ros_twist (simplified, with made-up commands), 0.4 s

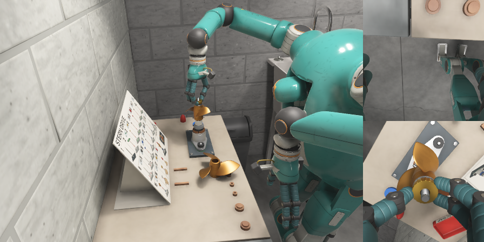R 442 -157 1005, 1 0 -100, 75 67 1, 22, tips 0 -20 144, 12 20 146, -12 19 145. L 277 307 907, 0 0 -100, 0 -100 0, 126, tips 0 75 145, 12 -74 147, -12 -74 147. Base. Camera 535 842 1453, -2 -88 -47, -100 5 -5

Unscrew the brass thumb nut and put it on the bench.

right_twist: {linear: {x: 0.002, y: 0.001, z: 0.000}, angular: {x: -0.03, y: -0.02, z: 2.18}}
right_gripper: {position: 0.008}
right_thumb: {thumb_x: 0.000, thumb_y: 0.000, thumb_z: 0.000}
right_index: {index_x: 0.000, index_y: 0.000, index_z: 0.000}
right_middle: {middle_x: 0.000, middle_y: 0.000, middle_z: 0.000}
left_twist: {linear: {x: 0.000, y: 0.000, z: 0.000}, angular: {x: 0.00, y: 0.00, z: 0.00}}
left_gripper: {position: 0.126}
left_thumb: {thumb_x: 0.000, thumb_y: 0.000, thumb_z: 0.000}
left_index: {index_x: 0.000, index_y: 0.000, index_z: 0.000}
left_middle: {middle_x: 0.000, middle_y: 0.000, middle_z: 0.000}
cmd_vel: {linear: {x: 0.000, y: 0.000}, angular: {z: 0.000}}
